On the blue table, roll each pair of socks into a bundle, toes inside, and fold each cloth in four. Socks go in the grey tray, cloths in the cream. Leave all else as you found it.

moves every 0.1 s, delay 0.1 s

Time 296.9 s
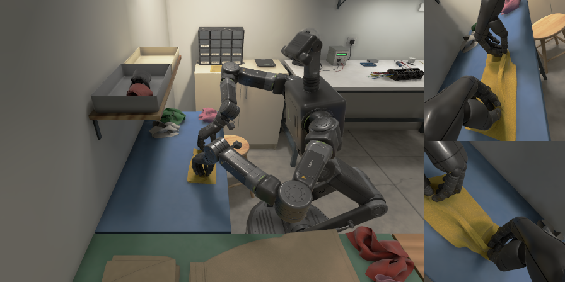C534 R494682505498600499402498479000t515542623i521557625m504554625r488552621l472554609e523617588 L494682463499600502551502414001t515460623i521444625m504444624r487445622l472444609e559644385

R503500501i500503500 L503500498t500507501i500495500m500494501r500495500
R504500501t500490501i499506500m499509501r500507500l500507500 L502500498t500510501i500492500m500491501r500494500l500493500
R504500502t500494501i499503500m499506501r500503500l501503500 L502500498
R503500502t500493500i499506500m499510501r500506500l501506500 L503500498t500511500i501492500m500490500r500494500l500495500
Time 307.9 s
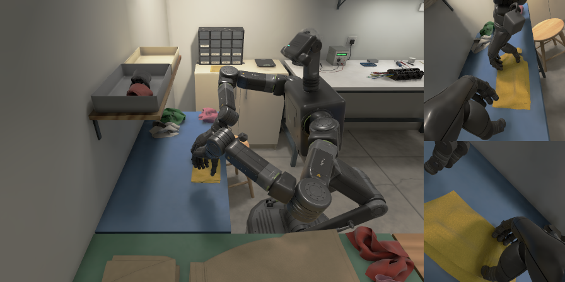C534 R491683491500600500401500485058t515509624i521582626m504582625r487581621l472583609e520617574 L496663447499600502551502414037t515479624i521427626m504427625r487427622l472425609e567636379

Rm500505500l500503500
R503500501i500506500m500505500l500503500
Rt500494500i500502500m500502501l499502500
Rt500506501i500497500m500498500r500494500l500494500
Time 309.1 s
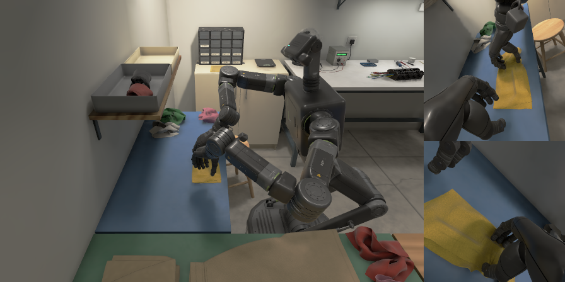C534 R493682491500600500401500484046t515515624i521575625m504578625r488575621l473577609e520617574 L496663447499600502551502414037t515479624i521427626m504427625r487427622l472425609e567636380

Rr500497500
Ri500499500m500498500r500497500l500497500
hold
Rt500501500r500498500
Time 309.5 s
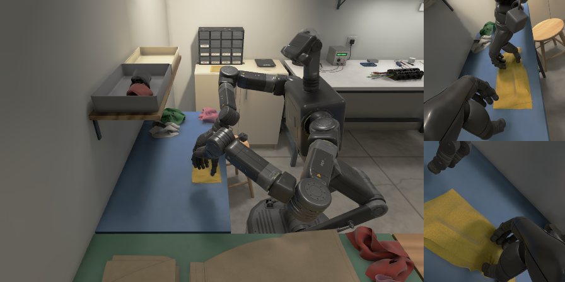C534 R493682491500600500401500484043t515515624i521573625m504575625r488569621l472572609e520617574 L496663447499600502551502414037t515479624i521427626m504427625r487427622l472425609e566636380

R500499501
R501490501t500499500i500503501m500503501r500504501l500504500
R501482502499499501500t500501500i500504500r500508500l500508500
R501482507499493501500t500498500i500508500m500507500r500511500l500511500e504488512
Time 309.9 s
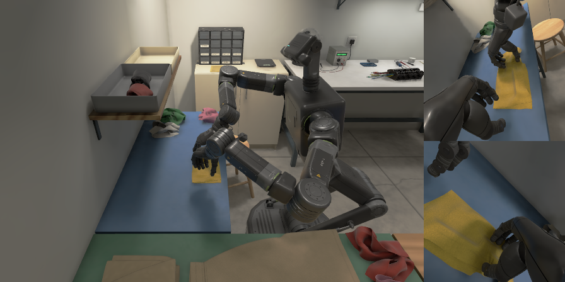C534 R493680492500600500401500484044t515515624i521574626m504575625r488570622l472572610e520617574 L496664447499600502551502414037t515479624i521427626m504427625r487427622l472425609e566636380

R502487512500488501500t500501500i500503500m500502500r500506500l500506500
R502489514500485501500r500503500
R502490513500485500500t500505500i500496500m500496500r500496500l500498500
R501490513500485500500t500503500i500499500m500499500r500496500l500496500
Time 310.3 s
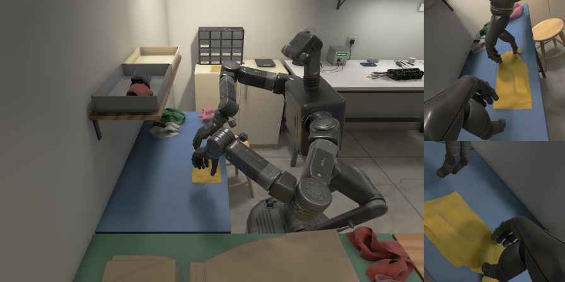C534 R493675496499600500406499467047t515516624i521578626m504578625r488578622l472580610e522613582 L496663447499600502551502414037t515479624i521427626m504427625r487427622l472425609e567635380

R502490513500485500500t500507499i500497499m500499499r500495500l500495500
R502490513500485500500t500502500i500497500m500497500l500500499
R502491512499487500500t500504500i500495500m500495500r500497500l500497500
R502494508499492500500l500497500
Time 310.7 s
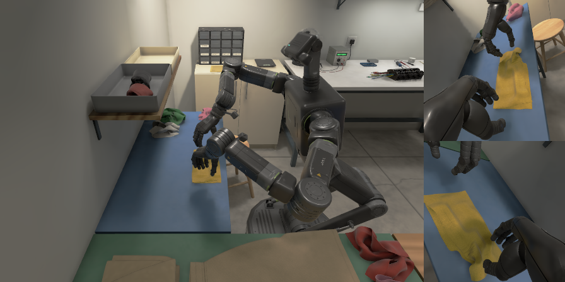C534 R493671501499600500415499447038t515521624i521574625m504575625r488572622l472576609e525612592 L496663447499600502551502414037t515479624i521427626m504427625r487427622l472425609e567635379

Rt500499500i501500500m499500500
Rt500504500i500497500m500499500
Rt500501500i500498500m500498500
R501500499500501500500t500504500m500498500 L501498497i500501500l501501500
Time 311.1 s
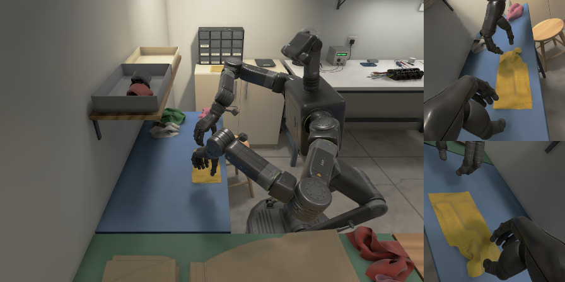C534 R494670502499600499418499443034t515523624i521571625m504572625r488571622l472573609e527612595 L496663446499600502551502414037t515479624i521427626m504427625r487427622l472425609e567635379

R501500491500503500500t500501500 L499497483
R501500483500505500500t500499500i500501500r500501500l500501500e493495479 L497497467500499500500t500499500r500501500
R501499478501506500500 L496496460501498500500t500495499i500502499m500501500l500501500
R500499478500506500500t500498500i500502500m500501500 L496496459t500498500i500502500m500502500r500502500l500501500
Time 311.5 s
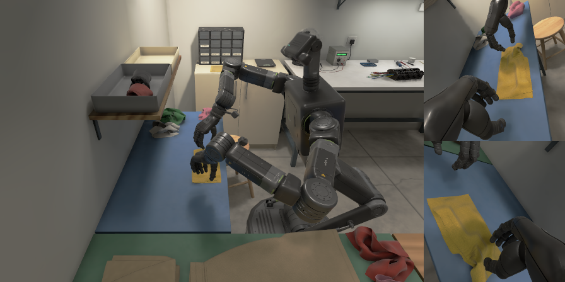C534 R494671497499600499415499447031t515524624i521570625m504571625r488571622l472573609e525611591 L495663437499600502552502414036t515479624i521428625m504427625r487427622l473425609e570635378

R501499479500506500500i500501500 L496496460500498501500t500497500i500502500m500501500e512494495
R501500481500506500500t500498500i500501500r500501500l500501500 L496496461t500496500i500503500r500502500l500502500e510494496
R501499480500506500500 L497495461500498500500t500500501i500501500
R501500479499506500500 L497496465t500496500i500503500m500502500l500501500
